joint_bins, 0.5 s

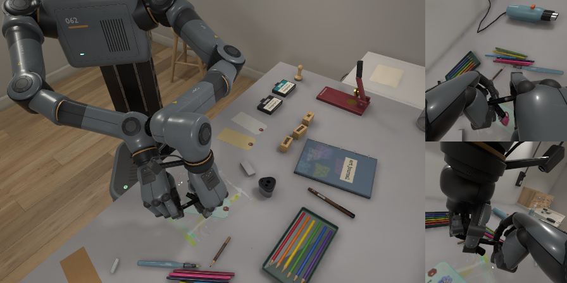R joints 71 5 -73 62 18 -55 99, 685 218 92, 24 37 -90, 97 -8 23, 0, tips 16 37 107, 25 54 109, 6 45 63, -14 43 57. L joints 55 46 -41 79 56 -97 72, 662 263 87, -33 -27 -91, -69 -59 42, 0, tips 7 -41 106, 24 -48 109, 6 -45 63, -14 -43 57. Torso joints 538. Camera 1054 288 696, -70 4 -72, 10 99 -5

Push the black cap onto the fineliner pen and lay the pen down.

128 128 128 128 128 128 128 0 127 124 131 128 132 132 128 128 128 128 128 128 121 137 133 133 130 129 123 0 126 136 134 128 119 135 128 128 130 128 128 130 128
